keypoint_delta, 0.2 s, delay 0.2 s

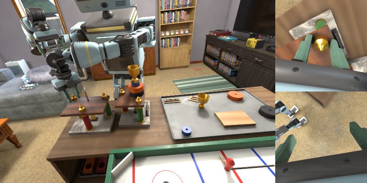R -518 161 800, 19 97 -17, -66 0 -75, 110. L -366 349 564, 0 100 0, 65 0 76, 37. Base. Camera 1301, -5 52 85, 100 10 0

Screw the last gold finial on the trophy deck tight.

R500500500 L500500500492500490508500510
